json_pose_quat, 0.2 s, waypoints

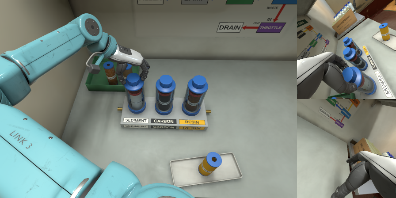R 460 -105 258, 0 0 -100, 100 0 0, 96, tips 15 -12 123, 21 106 124, 4 106 125. L 380 525 219, -1 0 -100, -77 64 1, 51, tips 15 -13 125, 21 -80 125, 4 -79 125. Base. Camera 71 256 671, 48 32 -82, 53 -85 -2
{"right": {"position": [0.460, -0.105, 0.258], "rotation": [0.001, -0.707, -0.707, 0.000], "gripper": 0.096, "thumb": [0.015, -0.012, 0.123], "index": [0.021, 0.106, 0.124], "middle": [0.004, 0.106, 0.125]}, "left": {"position": [0.380, 0.525, 0.219], "rotation": [0.003, 0.424, -0.906, -0.003], "gripper": 0.051, "thumb": [0.015, -0.013, 0.125], "index": [0.021, -0.080, 0.125], "middle": [0.004, -0.079, 0.125]}, "base": [0.000, 0.000, 0.000]}

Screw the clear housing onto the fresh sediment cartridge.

{"left": {"rotation": [0.004, 0.592, -0.806, -0.002]}}
